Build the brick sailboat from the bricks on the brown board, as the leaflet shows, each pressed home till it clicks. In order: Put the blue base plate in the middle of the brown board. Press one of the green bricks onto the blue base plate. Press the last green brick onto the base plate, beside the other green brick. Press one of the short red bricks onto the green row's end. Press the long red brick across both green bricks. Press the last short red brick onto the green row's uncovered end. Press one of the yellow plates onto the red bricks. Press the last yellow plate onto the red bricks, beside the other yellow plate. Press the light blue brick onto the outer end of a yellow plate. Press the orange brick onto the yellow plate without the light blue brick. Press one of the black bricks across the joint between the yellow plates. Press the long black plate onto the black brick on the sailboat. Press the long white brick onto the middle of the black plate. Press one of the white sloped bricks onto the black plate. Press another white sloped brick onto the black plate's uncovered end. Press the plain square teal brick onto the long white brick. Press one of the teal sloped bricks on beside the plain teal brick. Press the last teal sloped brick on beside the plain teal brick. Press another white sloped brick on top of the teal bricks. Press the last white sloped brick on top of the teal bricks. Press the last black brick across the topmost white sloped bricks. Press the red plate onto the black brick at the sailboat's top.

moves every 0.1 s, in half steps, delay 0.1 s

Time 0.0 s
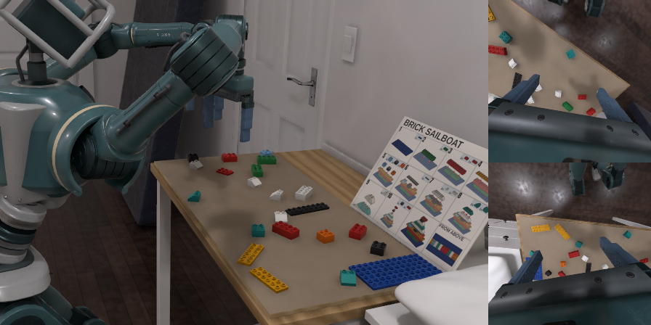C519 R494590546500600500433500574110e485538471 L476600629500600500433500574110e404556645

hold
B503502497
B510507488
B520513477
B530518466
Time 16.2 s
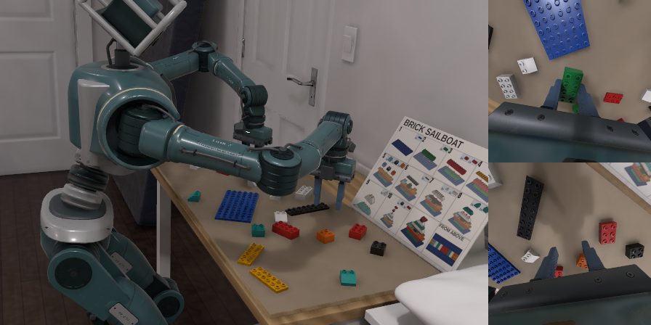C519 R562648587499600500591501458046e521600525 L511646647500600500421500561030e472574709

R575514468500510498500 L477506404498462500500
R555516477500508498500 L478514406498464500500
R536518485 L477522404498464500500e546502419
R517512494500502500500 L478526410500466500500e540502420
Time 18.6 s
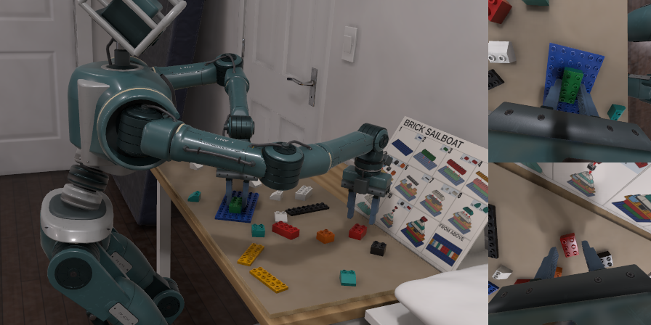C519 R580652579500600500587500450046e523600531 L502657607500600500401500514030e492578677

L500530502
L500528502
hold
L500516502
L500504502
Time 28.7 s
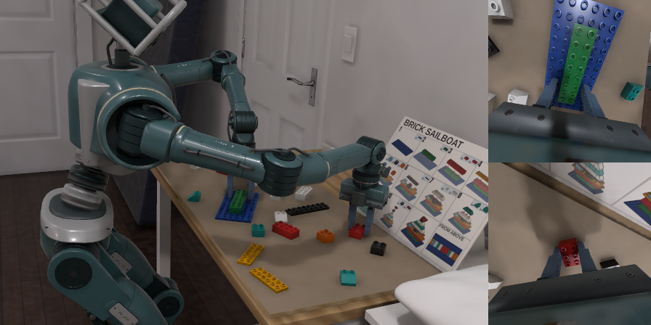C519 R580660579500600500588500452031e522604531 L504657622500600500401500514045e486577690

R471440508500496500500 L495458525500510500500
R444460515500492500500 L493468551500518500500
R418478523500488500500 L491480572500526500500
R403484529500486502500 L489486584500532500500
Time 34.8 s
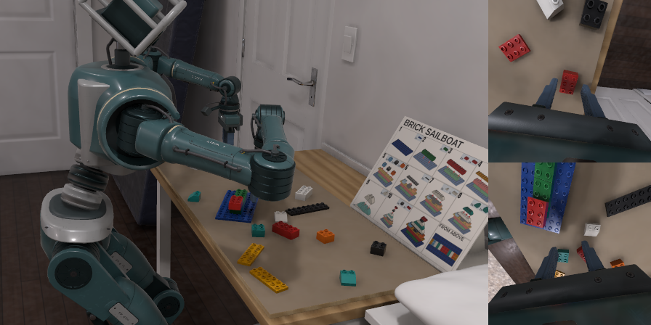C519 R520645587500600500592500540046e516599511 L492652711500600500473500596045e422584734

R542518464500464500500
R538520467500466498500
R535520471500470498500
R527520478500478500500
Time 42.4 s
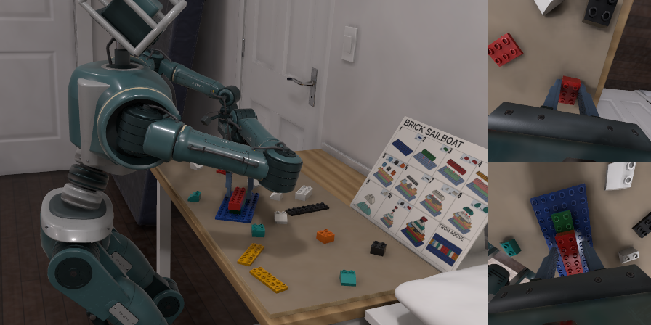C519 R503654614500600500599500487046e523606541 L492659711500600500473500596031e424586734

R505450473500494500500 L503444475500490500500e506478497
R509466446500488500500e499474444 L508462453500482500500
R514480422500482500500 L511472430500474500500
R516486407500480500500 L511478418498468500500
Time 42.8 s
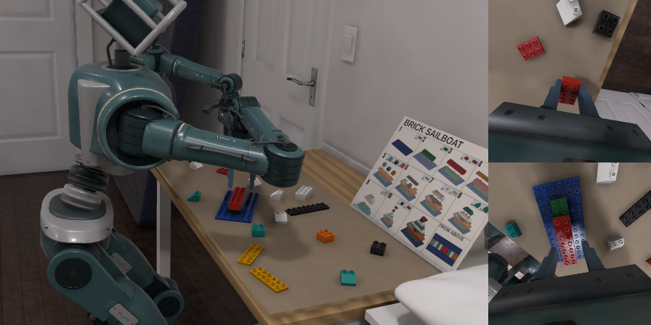C519 R505644606500600500600500494046e524601536 L493648704500600501463500593031e425582734

R516494403500478500500 L513484416498466500500
R517496401498478500500 L513488414498466500500
R517500399498478500500 L513490412498466500500
R517502401500478500500 L513492414500466500500
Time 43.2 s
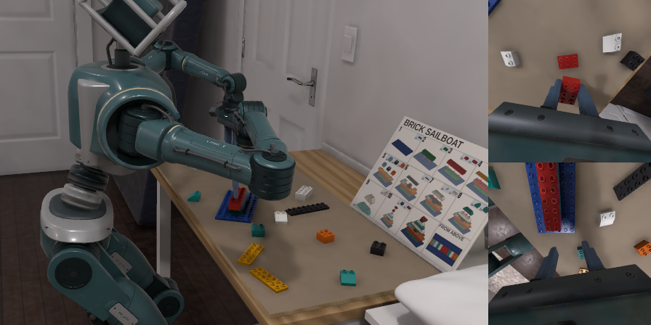C519 R508643584500600500600500510046e517598512 L496645685500600500441500581031e436578731

R517504401500478500500 L513492414500466500500
R517506401498478500500 L511492414498466500500e568476465
R517508401498478500500 L513494412498466500500
R517510401500478500500 L513496414500466500500
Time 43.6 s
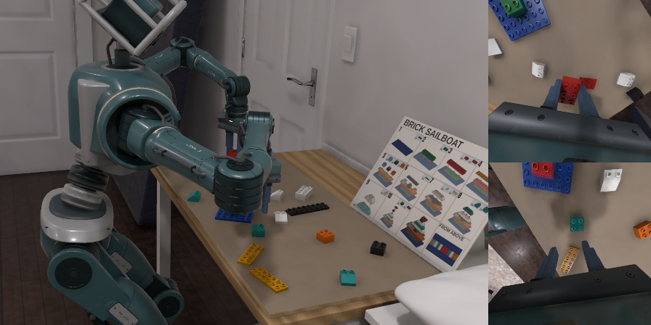C519 R512644562500600500596500526046e501596490 L499643666500600500423499563031e452573724

R517510401500478498500 L513498414498464500500
R518510403500478498500 L513498416498466500500
R518512403500476500500 L513500416500466500500e563484439
R518516403498478500500 L513502416500466500500e558484436
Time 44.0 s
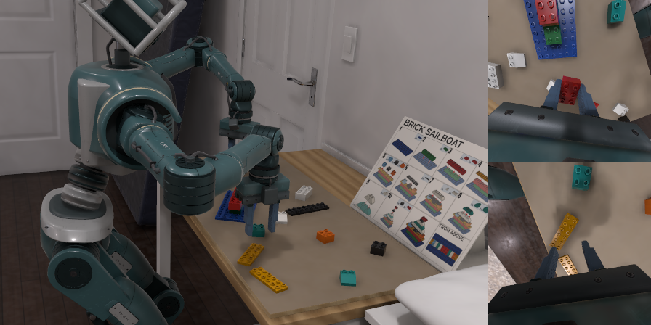C519 R516646540500600501591500542046e480592476 L502642647499600500409499541031e467571713

R516518407498480498500 L511506418500468498500
R514520420500480500500 L509510428500472498500
R512520440500484500500 L509514444498478500500
R507520463500492500500 L508514465498486500500
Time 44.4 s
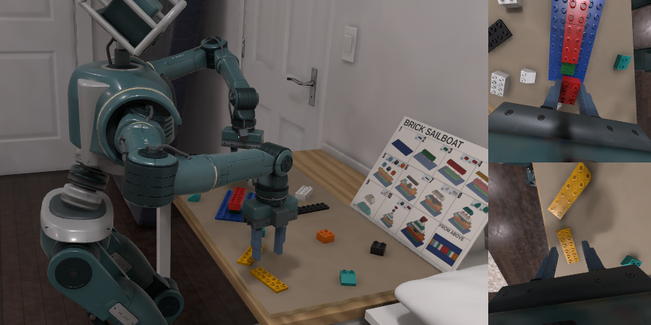C519 R519650521499600501583500555046e465587471 L504644630500600501402499520031e479569699

R504512481498496500500 L504510483500492500500
L499504496
hold
hold
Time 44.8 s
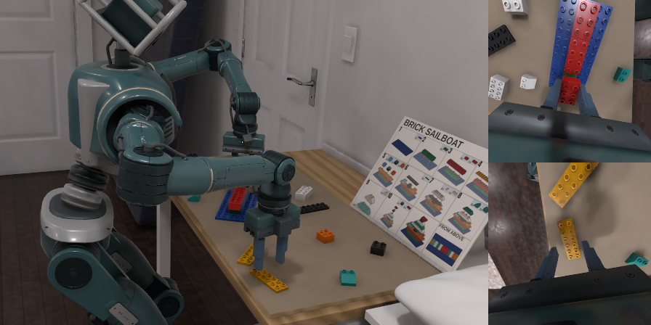C519 R519652518499600500582501558046e462586470 L505646627499600501401499514031e482570694

R500500500 L502508502
L502516502
L500526500
L500532498
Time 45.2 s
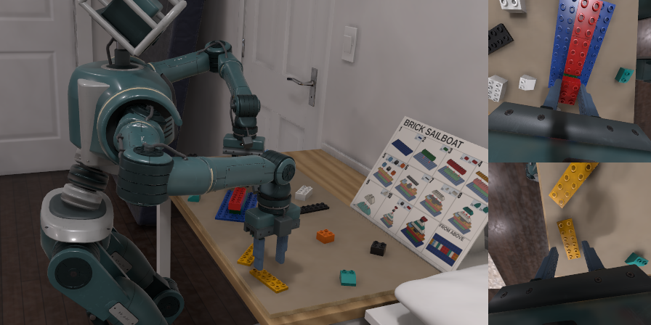C519 R519652518499600500582501558046e462586470 L505648627499600501401499514031e483571694

L500528498
L500516498
L500508498
hold
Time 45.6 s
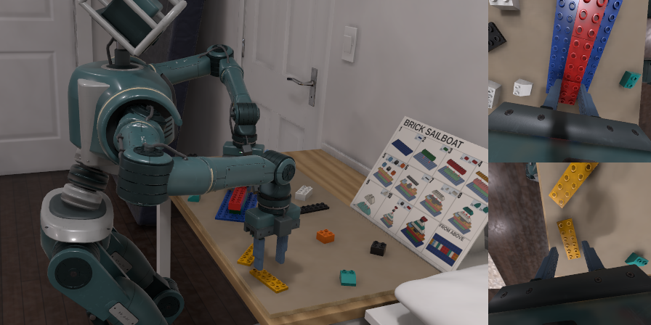C519 R519652518499600500582501558046e462586470 L505653626499600501401499514031e484574694

L500504500
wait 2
L500512500
L498518500
L498522500
L498524500
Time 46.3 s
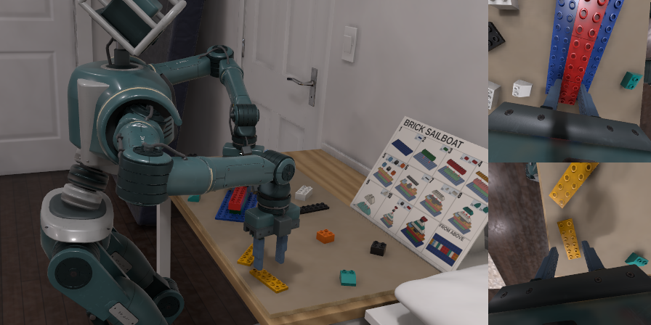C519 R519652518499600500582501558046e462586470 L505654626500600501401500514031e484574693

hold
R502506500 L498522500
R502528500500498500500 L498512500
R504548499500496500493 L498502500
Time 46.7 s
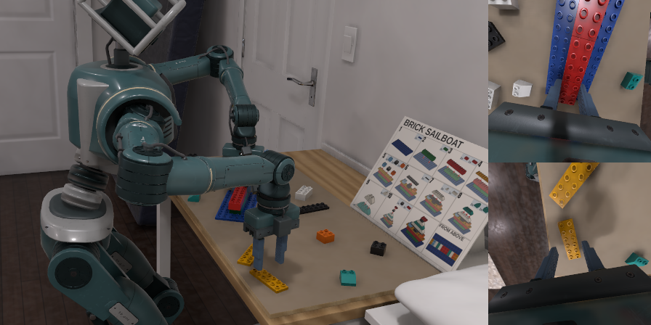C519 R519653518500600500582501558046e462586470 L505654626500600501401500514031e484574693

R502544498 L498500500
R500528498
R500512500
hold
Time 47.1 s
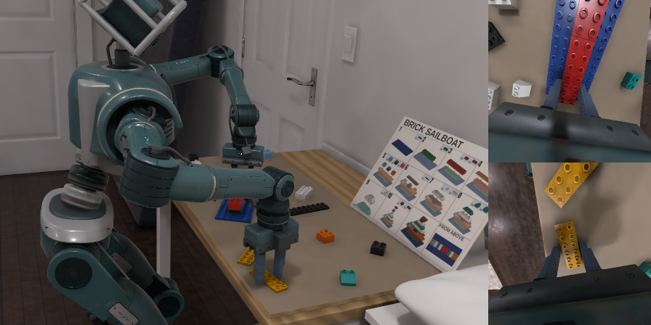C519 R519661517499600500581501559039e464587470 L505654626500600501401500514031e484574693

hold
R500500500500500500482 L500500500498500500515
hold
hold
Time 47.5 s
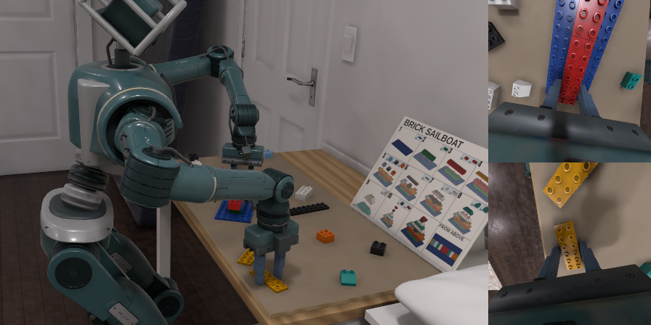C519 R520662517499600500581500559034e464587470 L505654626500600500401500515037e484574694

hold
R500496500500500500490 L500496500e499490496
R500468500500500500490 L500474500
R499440504500502500500 L501450504
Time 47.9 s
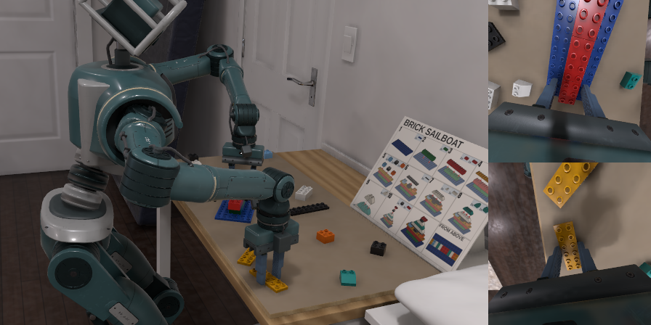C519 R519661517499600500581501559031e464587470 L505653626499600500401499514046e484574694

R493444525500508500500 L506452528500496500500
R488460550500512500500 L513468557500490500500
R484472575500518500500 L519482580500484500500
R480476593500524500500 L523490598502482500500
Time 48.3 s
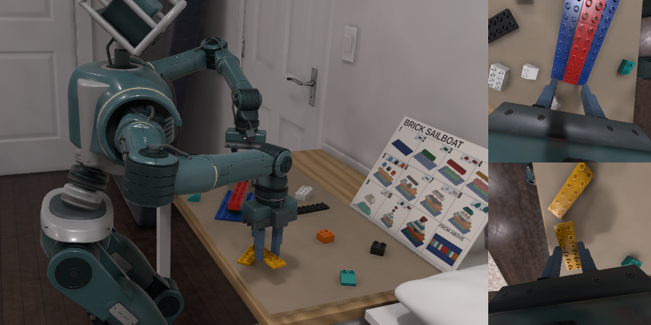C519 R518649525500600500585500553031e465587471 L507644635500600500400500509046e479569699

R478480598500524502500 L523494602502482500500
R479484600500526502500 L524498604500482500500
R478488598500526500500e591520547 L524502604500482500500e450508547
R478488598500526500500e594514556 L522504604500482500500e451506541
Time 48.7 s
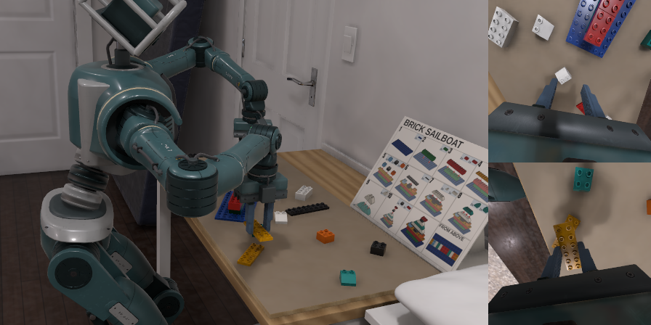C519 R513645547500600499593500536031e481593476 L512643657500600500400500495046e468571713

R478488598500526500500e596514568 L523504602500480500500e454508536
R479492600502526500500 L524506604502480500500
R479494600502526500500 L523508602502482500500
R479496600500526502500 L521508602500482500500
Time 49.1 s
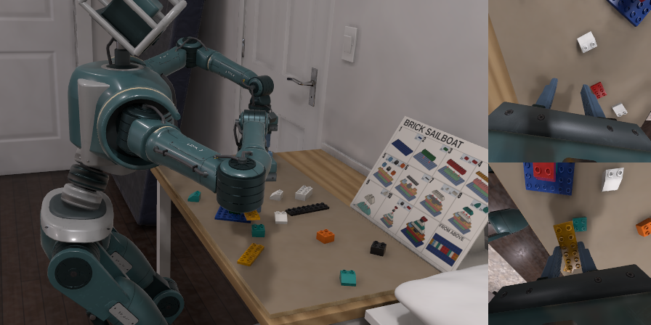C519 R509643568501600500598500518031e502596491 L517644680500600500402500481046e458573721

R479500600500526502500 L521510602500482500500
R479506600500526500500 L524512604502482500500
R480512591500526500500 L523512602502480498500
R481514583502522500500 L523514602500480498500e495510505
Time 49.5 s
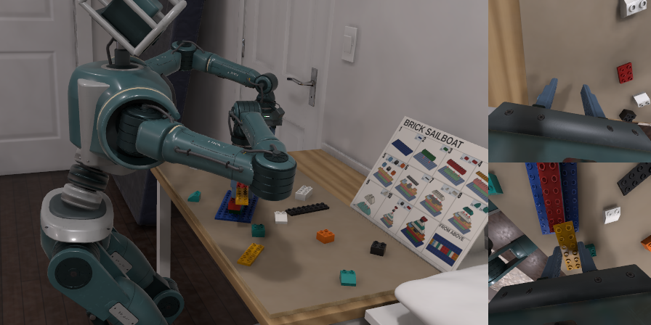C519 R504643590500600499600500499031e518599515 L521646702499600500405499468046e452576725

R486518562502516500500 L522516594500484500500e504510499
R491518539500510500500 L519520582502486500500e512510496
R496512519500506500500 L514522561502488500500e510512497
R499504506 L509518541502492500500
